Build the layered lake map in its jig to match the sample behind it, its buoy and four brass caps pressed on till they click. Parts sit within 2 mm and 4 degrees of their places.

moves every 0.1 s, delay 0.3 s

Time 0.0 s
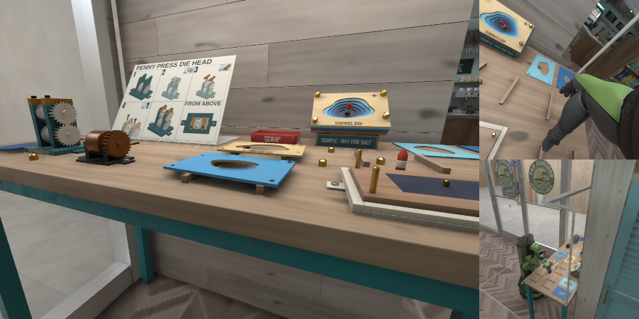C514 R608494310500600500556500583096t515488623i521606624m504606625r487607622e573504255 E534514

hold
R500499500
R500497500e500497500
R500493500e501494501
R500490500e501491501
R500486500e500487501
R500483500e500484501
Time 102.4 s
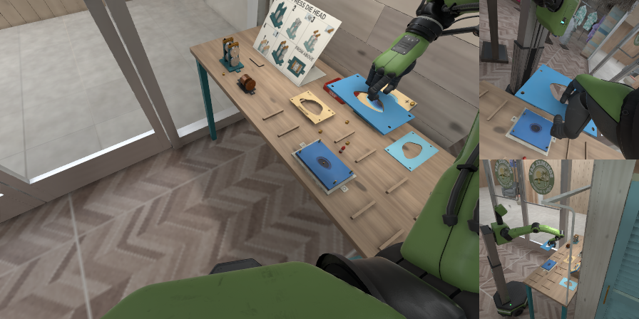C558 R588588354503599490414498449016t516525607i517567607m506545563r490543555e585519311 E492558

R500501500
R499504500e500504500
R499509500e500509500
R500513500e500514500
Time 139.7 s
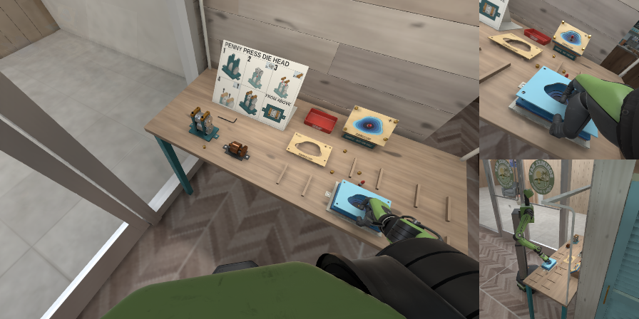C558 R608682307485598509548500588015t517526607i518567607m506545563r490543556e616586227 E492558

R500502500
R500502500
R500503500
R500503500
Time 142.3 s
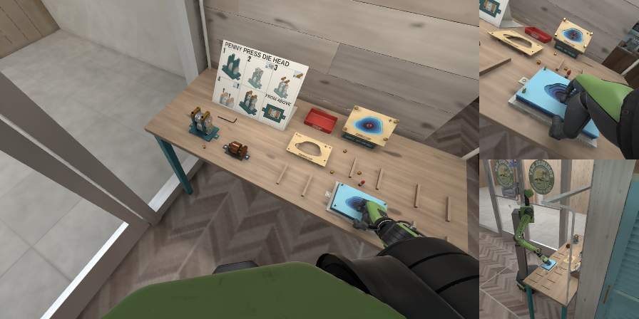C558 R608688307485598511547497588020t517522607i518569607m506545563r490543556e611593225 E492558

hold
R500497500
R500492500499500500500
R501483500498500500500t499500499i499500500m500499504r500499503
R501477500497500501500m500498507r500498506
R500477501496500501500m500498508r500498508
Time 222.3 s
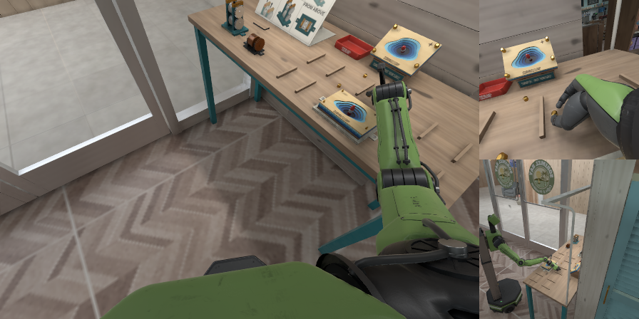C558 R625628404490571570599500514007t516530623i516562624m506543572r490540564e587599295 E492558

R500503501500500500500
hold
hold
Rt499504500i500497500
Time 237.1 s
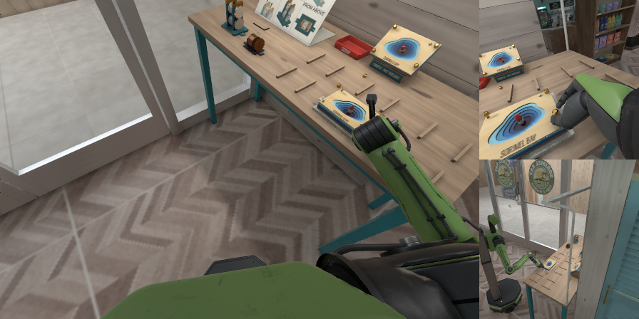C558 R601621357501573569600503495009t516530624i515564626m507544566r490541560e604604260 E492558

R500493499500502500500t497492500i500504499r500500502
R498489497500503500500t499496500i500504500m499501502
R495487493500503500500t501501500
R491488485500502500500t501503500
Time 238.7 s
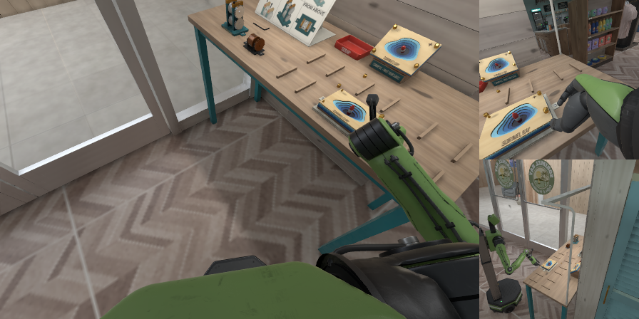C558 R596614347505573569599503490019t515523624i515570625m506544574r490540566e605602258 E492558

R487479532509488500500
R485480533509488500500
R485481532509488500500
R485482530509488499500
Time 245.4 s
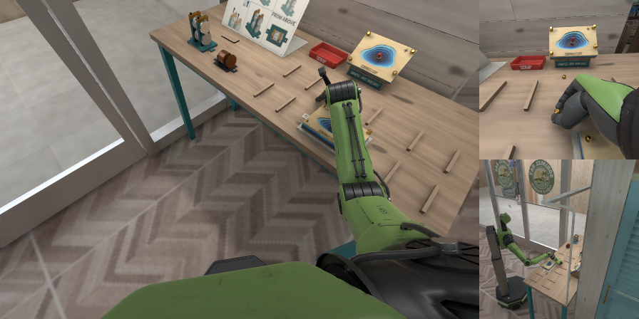C558 R576630401473582551588500547003t517533623i516559624m506544565r490541558e570612292 E492558

R500488500t499504499i501496499r500501499
R500480499500501499500t500502500i500498500
R499475494t500501500i500499500m500499501r500500501
R499473488501502499500i500498500m500499502r500499502
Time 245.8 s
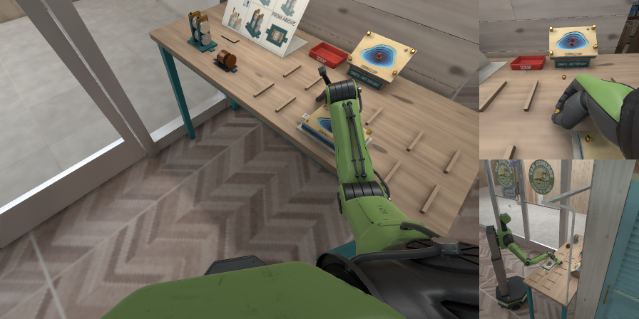C558 R576629400473582550588500547003t516534623i516559624m506545564r490543557e570612292 E492558

R498476476501503500500t500502500
R497481465501505500500t500503499i500496499m500500502
R495489457500505501500t500504499i500495498m500500501
R494496455499504501500t501505498i501494498m500500499r500500499
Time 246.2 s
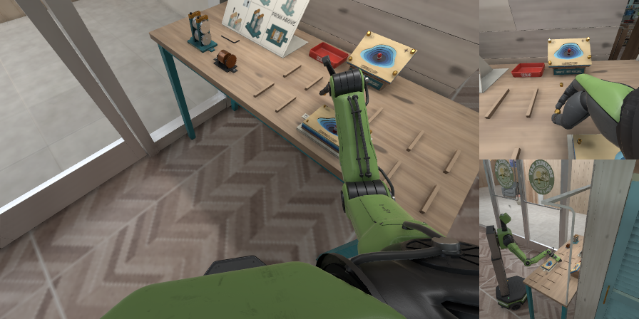C558 R576619397475582552589499545004t515533624i516559625m506544565r490542558e572610293 E492558

R494502465499503501500t501507498i501494498
R495504478499502501500t501508498i501493498m500501498r500501498
R497504490t501509498i501492498m500501498
R498502497t501505499i501495499
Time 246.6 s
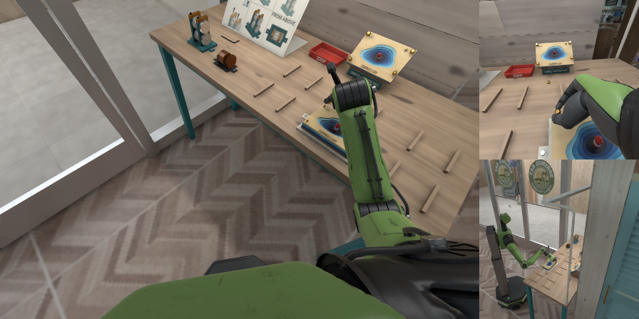C558 R575615379478582554592499539003t515533623i516558624m506544565r490542558e578614283 E492558

Rt500501500i500498499m500499500
Rm500499502r500499502
hold
Rt500504499i500497499m500500502r500499502
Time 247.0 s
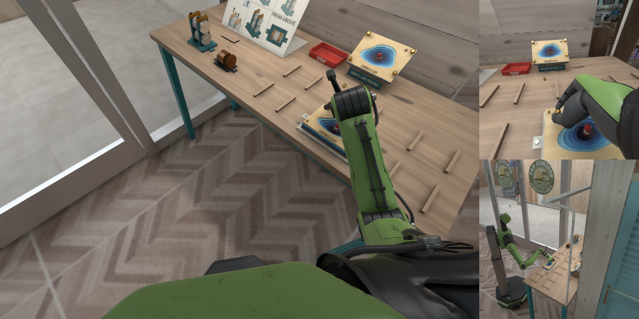C558 R574616375478582553593500538003t516534624i516558625m506545563r490543556e580615279 E492558

R500500502
R500500506500499500500
R499501510
R499501514500498500500
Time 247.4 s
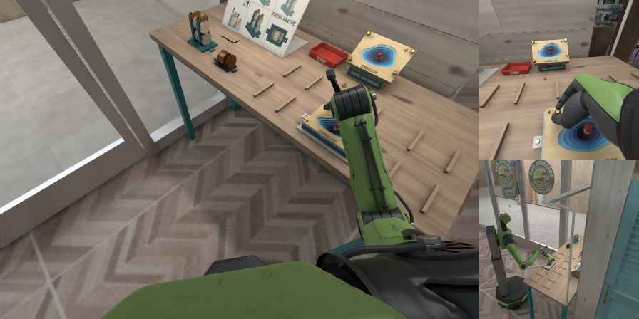C558 R574616375478582553593500538003t516533624i516559624m507544565r490542558e580615279 E492558

R499502515500498500500
R500502511
R500503506500499500500
R500504502
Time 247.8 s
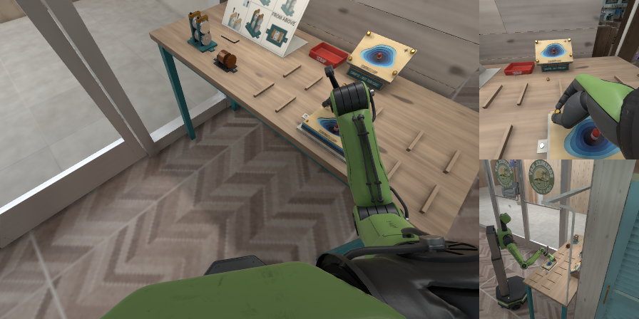C558 R574616380477582553592500540003t515533624i516559624m507544566r490542559e578615281 E492558

R500504501
R500504500
R500503500
R500503500
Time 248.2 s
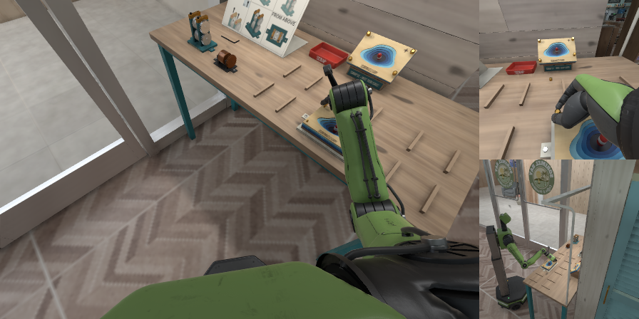C558 R573618382476582552591500541003t515533624i516559624m507544566r490542559e577615283 E492558

R500503500500499500500
R500503500
hold
R500500500500500500500
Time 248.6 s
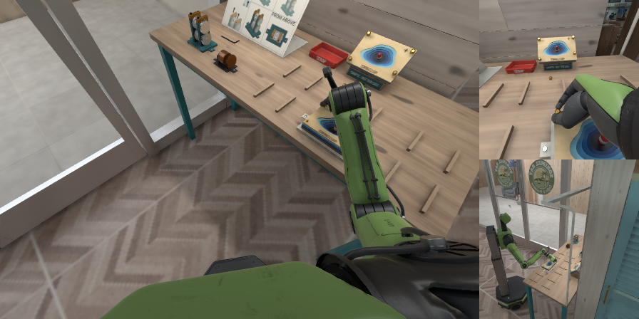C558 R574619383476582552591501541003t516533624i516559624m507544566r490542559e577615283 E492558

hold
hold
Rt500502500i500498500
Rt501500500i500499500
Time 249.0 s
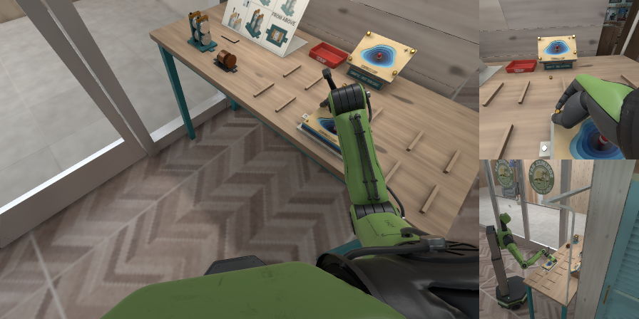C558 R574620383476582552591500542003t515533624i516559624m507544566r490542559e577615282 E492558

Rt500498500i500501500
Rt500497500i500503500
hold
Rt500498500i500503500m500500502r500500502
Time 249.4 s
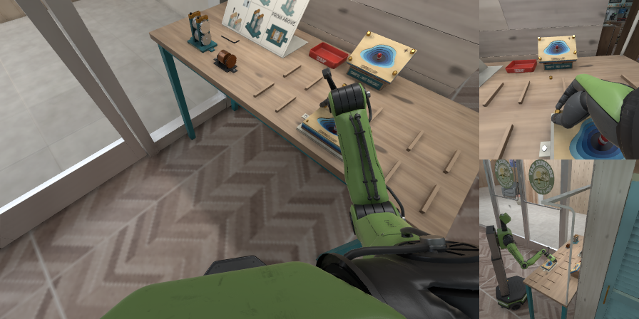C558 R574620383476582552591500542004t515533624i516559625m507544566r490542559e577615282 E492558

Rt500498500i500503500r500499504
Ri499503500m500500502r500499505
R500497499t500503500i500499500m500499507r500499505
R500492498500501500500t501511498i501491498m500499504r500500502
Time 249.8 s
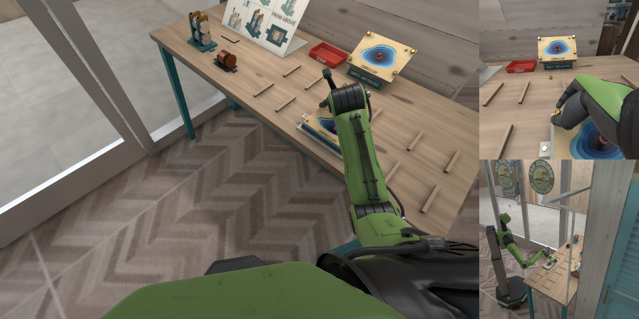C558 R574620383476582552591500542008t515530624i516562625m507544567r490542560e577615282 E492558

R500491497t500504500i500497500m499500505r500500502
R500495498t499502501i499499501
Rt499500501i499501501
Rt499503501i500497501
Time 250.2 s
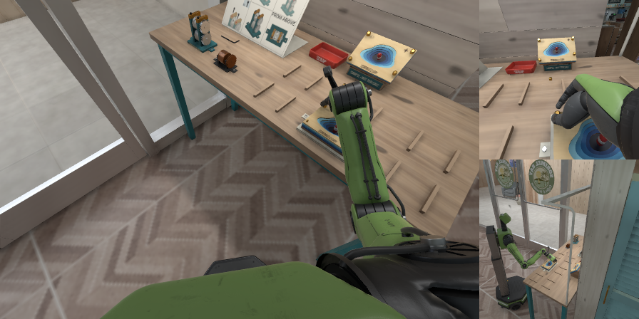C558 R574618382476582552591500541001t516535623i516559624m507543572r490541565e577615283 E492558

Rt500505500i500496500
Rt500505500i500495500
Rt500506500i501495500
Ri501495500
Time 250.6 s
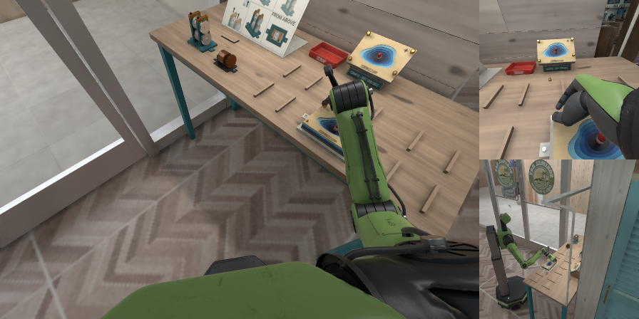C558 R574617382477582552591500541000t515536625i516559626m506544575r490541566e577615283 E492558

R500501500t500503499
R500504500t501511496i502490496m501500498r500500499
R501507500499500500500t501513495i502488495m501500497r500500497
R501508500t500506498i500495498m500500497
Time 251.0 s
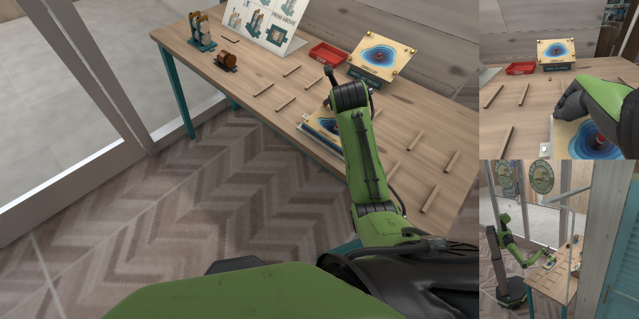C558 R574617382477582552591500541000t515541625i517554626m506544575r490541566e577615283 E492558

R502510500498500500500t501514495i502487495m500500497r500500497
R502512500t500509497i501491497m500500497r500500497
R503512501498501501500m500500497r500501498
Rt499510497
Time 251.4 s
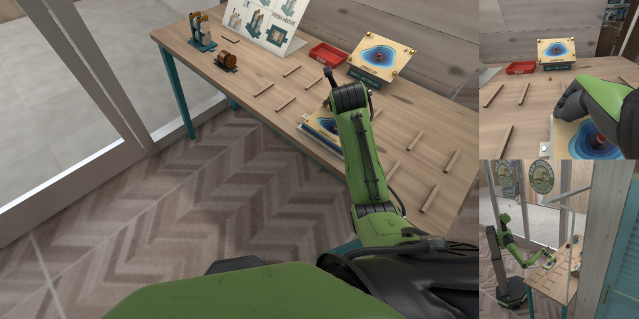C558 R574618382476582552591500541000t516543624i517553626m506544571r490541563e577615283 E492558

R502507501t500508497i501492497m500499500
R501500501499500500500t499499499i500500499m500500503r500499502
R501496501t499493500i499505500m500500505r500499505
R501496501500500499500t499484500i498513500m500500505r500499505
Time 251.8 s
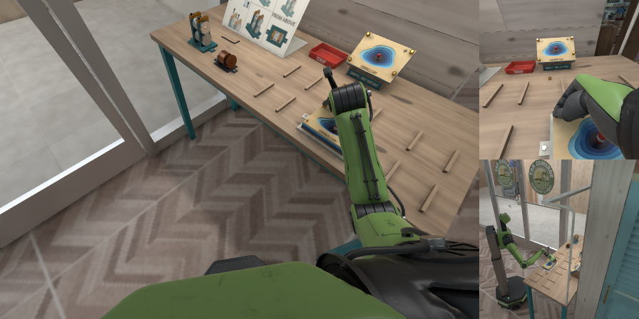C557 R574619383476582552592501540000t516543624i517553626m506544568r490541561e577615283 E492558

Rt499485500
Rt500490500
Rt500497500
hold
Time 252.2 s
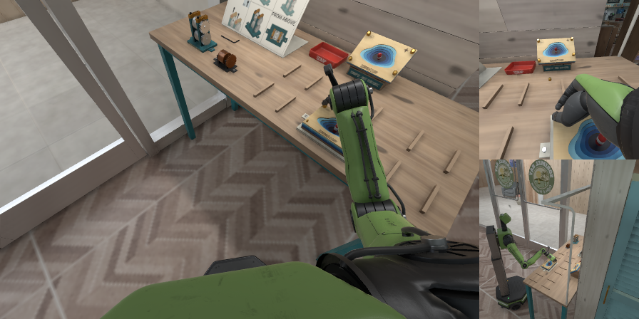C558 R574617382477582552592500540005t515533624i516561626m506543574r490540565e577615283 E492558

hold
hold
R499502499
R500506500500500500500
R500509500500499500500
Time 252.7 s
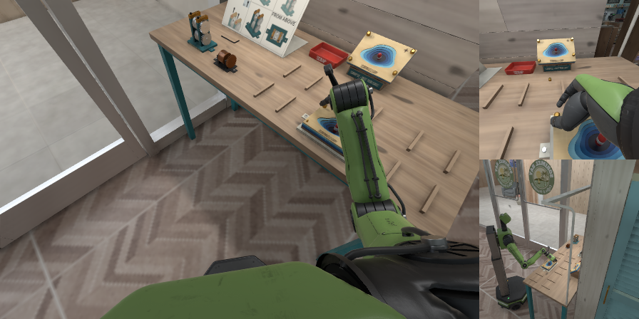C558 R574617382477582552592500540013t515527624i515566626m506543574r490540566e577615283 E492558

R500509500
R499507500
hold
R500502500
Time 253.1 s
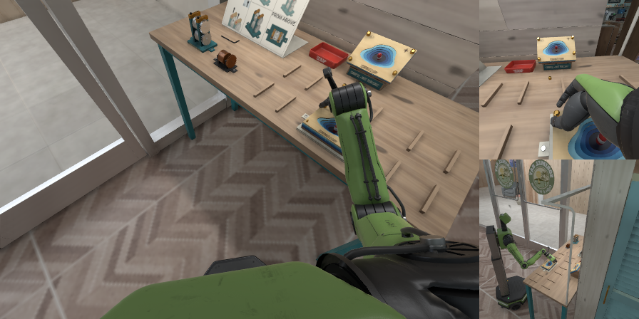C558 R574620382476582552591500541013t515527624i515566626m506543574r490540566e577615282 E492558

R501502500500500500500
hold
Rt499504501i500494500
Rt499504500
Rt499505500i500494500
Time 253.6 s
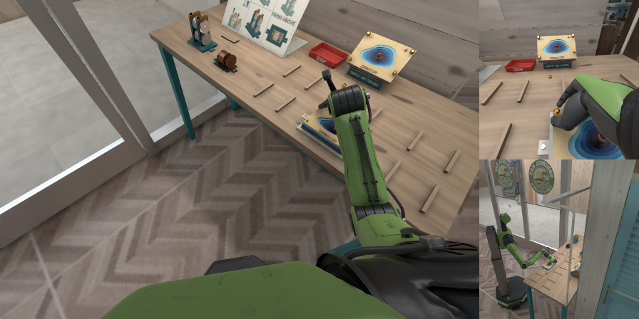C558 R574621382476582552591501541012t516528624i515566626m506543574r490540566e577616282 E492558

Rt499506500i501494500
Ri500499500
Rt498506499
Rt498507499i500500499
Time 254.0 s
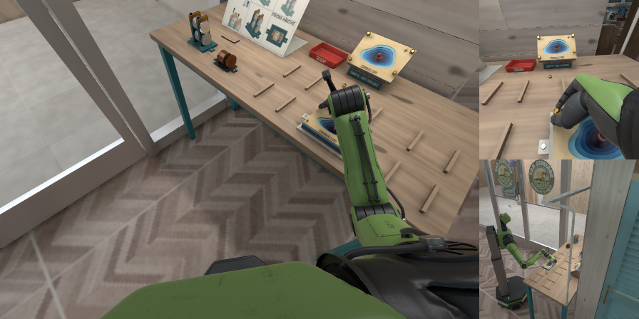C558 R574621382476582552591501541007t516530625i515561626m506543574r490540566e577616282 E492558

Rt498507499
Rt499505498i501493498
Rt499508497i502488497m500500497r500500498
Rt499511496i502485496r500500497
R501502500t499512496m500500497
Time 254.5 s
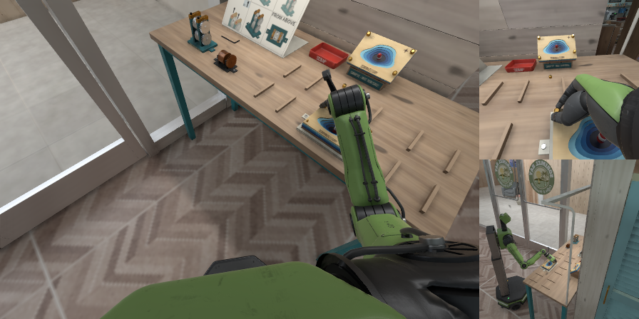C558 R574621382476582552591501541002t517535625i515561626m506543574r490540566e577616282 E492558

R501501500i502488496m500500497r500500497
R501500500m500500497r500500497
R501498500m500500497
R501497500m500500497r500500497
R500497500t499509497i501492497m500500497
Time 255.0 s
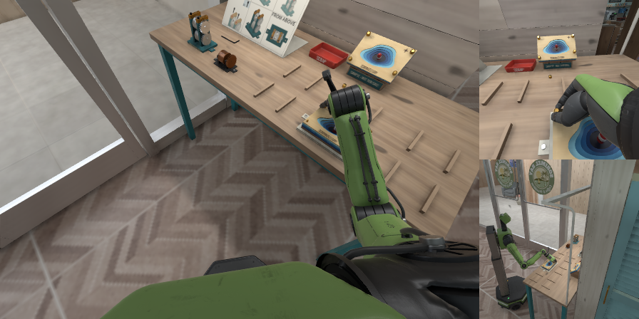C558 R574621382476582552591501541001t517535625i516559626m506543571r490540563e577616282 E492558

Rt500508498i501494498m500500497r500501497
Rt501510497i501492498m500500497
Rt501511496i501491497m500501498
Rt502513496i502490497m500501498r500501499
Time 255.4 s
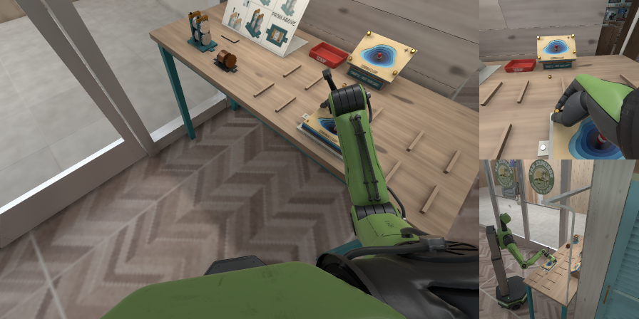C558 R574620382476582552591500541001t516534625i516558626m507544567r490540559e577615282 E492558

R500498500t502513496i502489496
R500497500r500501499
R500497500500500500500r500501499
hold
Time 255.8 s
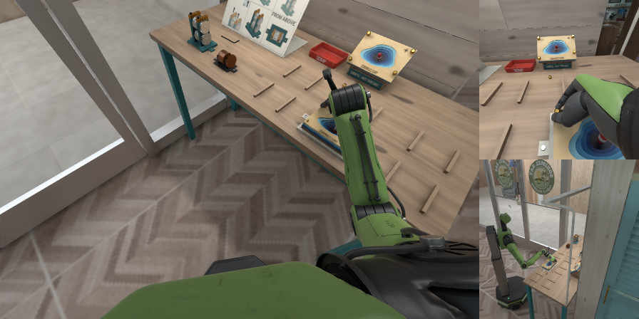C558 R574620382476582552591500541002t516534624i516558626m507545564r490542557e577615282 E492558

hold
R499503500
R499506500t501510497i501492497
R500505499t500503499i500497499
R500502499t500499500i500501500
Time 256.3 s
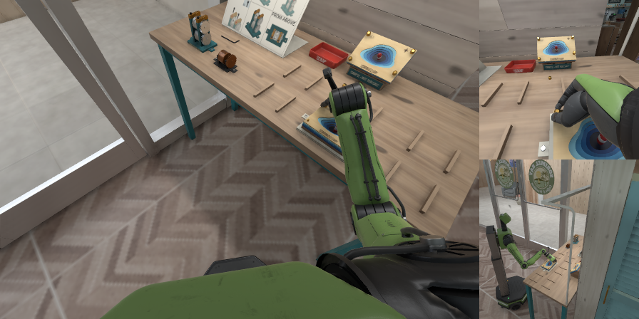C558 R574619382476582552591500541002t516534625i516558625m507545563r490543556e577615282 E492558

R500502500t499497500i500502500
Rt499496500i500503500
Rt499495500i500504500
hold
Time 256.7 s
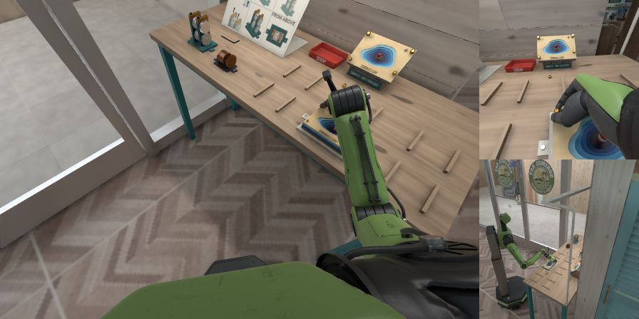C558 R574621382476582552591500541003t517534625i516559626m507545563r490543556e577616281 E492558

Rt498495501
Rt498492501i500503500m500500502r500499502
R500498500t497492501i499503500m500498504r500499505
R500494499t496491500i499503500m500499507r500497506
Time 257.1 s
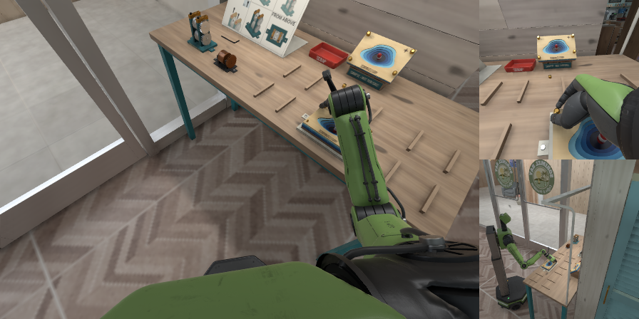C558 R574621382476582552591501541007t517531624i516563626m507545563r490543556e577616281 E492558

R500489497500501500500t497492500i499504500m500500504r500498506
R499486493500502500500t500498500m500500503r500499505
R499486485500503500500t501501500i500502500m500500502
R498488478500503500500t501503500r500500502
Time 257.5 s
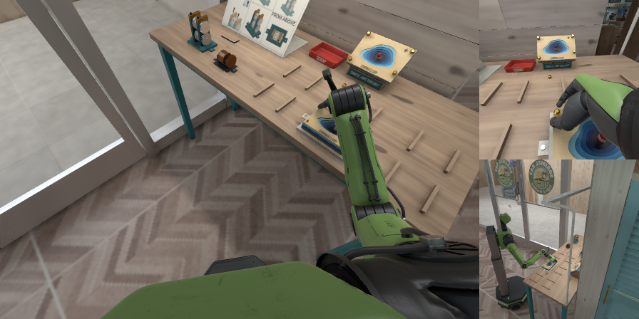C558 R574620382476582552591501541015t516525625i515566626m507543566r490542559e577615282 E492558

R498491478500503500500m499500502
R499493483500502500500m499500502r500500501
R499497491m500500502
Rm500500502
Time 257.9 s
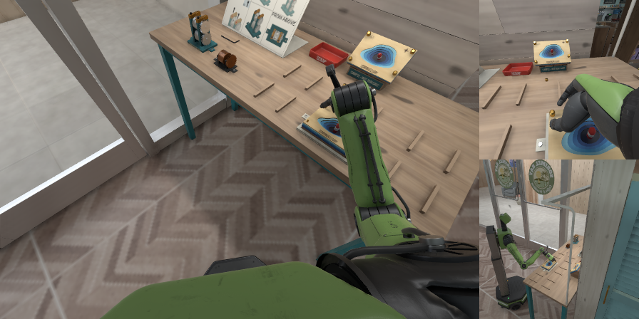C558 R573614376478582553593500538019t515522625i515570626m507543571r490540565e579615280 E492558

hold
hold
hold
R503497505500501500500
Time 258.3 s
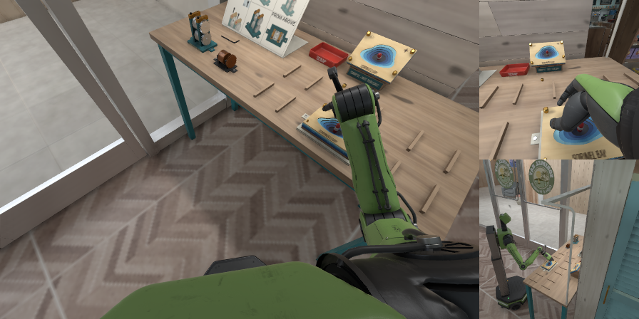C558 R573613371479582553593500536018t515523625i515570626m506543573r490540566e581615278 E492558

R508495512501501500500
R515492524502501499500
R522491533503502499500
R527496537503502499500
R529504536503502499500
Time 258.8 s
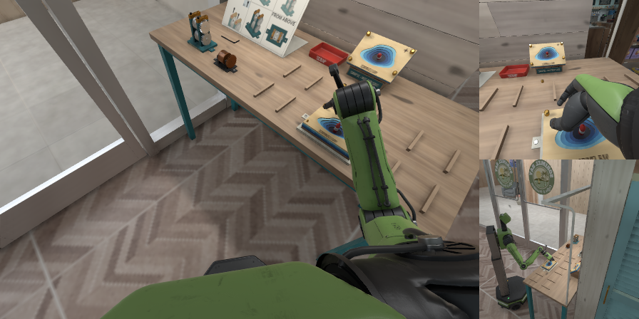C558 R575611374480582554594500535018t515523625i515570626m506543573r490540566e581614280 E492558

R529512534
R528517531502501500500
R527518528
R526518527502500500500
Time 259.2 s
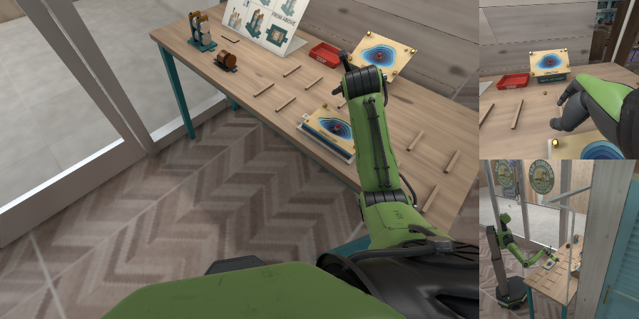C558 R585610389482580557595497533018t515523625i515570626m506543573r490540566e581609288 E492558

R525517525503500500500
R524516521503501500500
R518511514
R512507508
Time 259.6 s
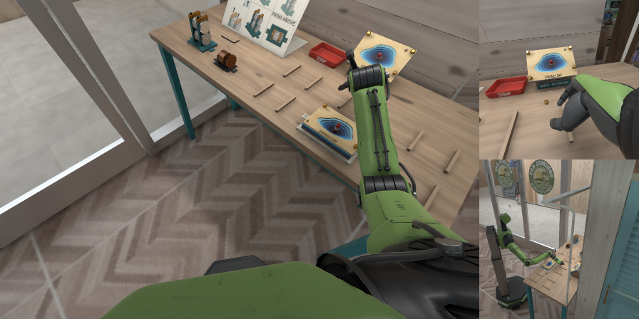C558 R596617402483579559595497532018t515523625i515570626m506543573r490540566e580605294 E492558

R506503503501500500500
hold
hold
hold
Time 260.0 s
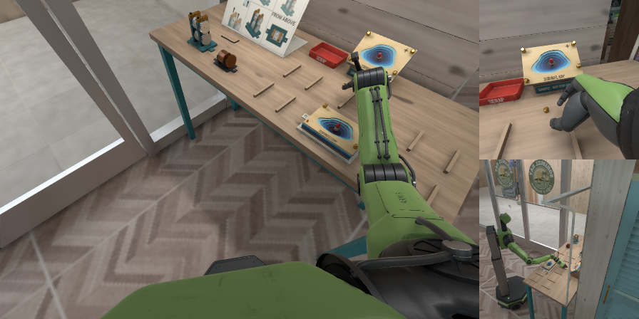C558 R603623409483578561595497531018t515523625i515570626m506543574r490540566e579601299 E492558

R501502504t500502499i500497499
R502504509500500501500t500502500i500498500
R503506515500500502500
R503508519500499502500
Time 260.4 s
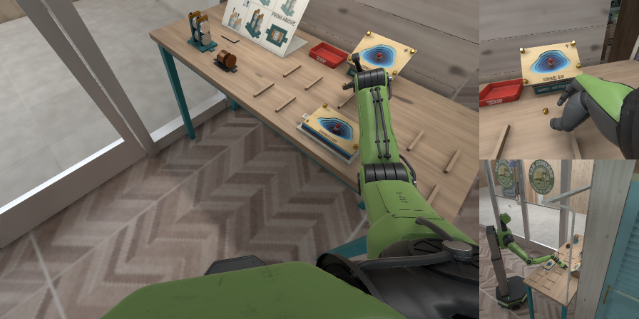C558 R604623409483577561595496531018t515523625i515570626m506543574r490540566e579601299 E492558

R502509518500499502500
R501509514500499501500
R501508509500499500500
R500507505500498500500t500501500i500498500
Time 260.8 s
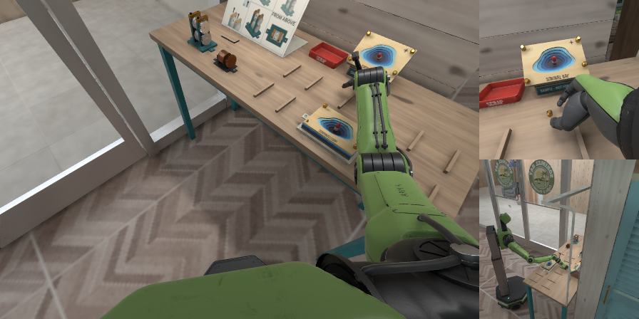C558 R605625415480577561595499532016t515525625i515569626m506543574r490540566e576597305 E492558

R499506503t500506499i500493499r500500499
R499504502t500501500i500498500r500501500
Rt500501500r500500501
Rr500500501
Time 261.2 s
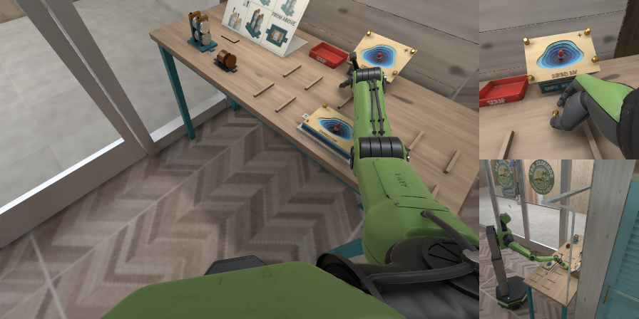C558 R605629420478577560594500534015t515525625i515569626m506543574r490540566e573591310 E492558

Rt499499500
Rt499504500i500494500
hold
Rt499505500i500493500
Rt499505500i500493500
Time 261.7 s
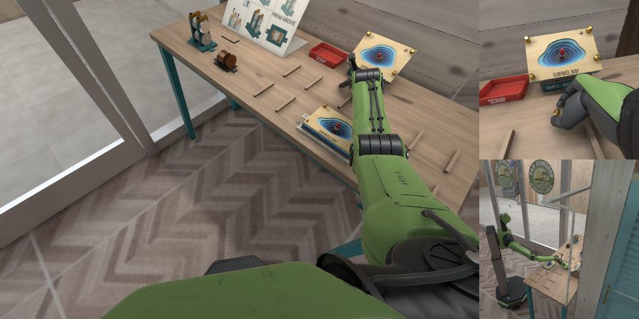C558 R605630420477576561594500535011t516528624i515566626m506543574r490540567e573591311 E492558

Rt499505500i501494500
Rt499501499i500496499
Rt500505498i501493497r500500499
Rt500510497i502489496m500500497r500500497
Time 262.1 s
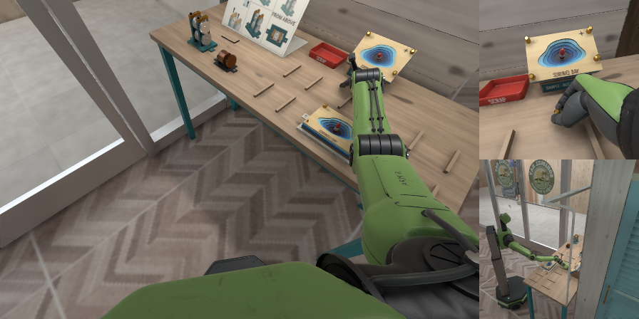C558 R605630420478576561594500535003t516532625i516559627m506543574r490540567e573591311 E492558

Rt500513496i502488495
Ri502489496m500500497r500500497
R501502500m500500497r500500497
Rm500500497r500500497
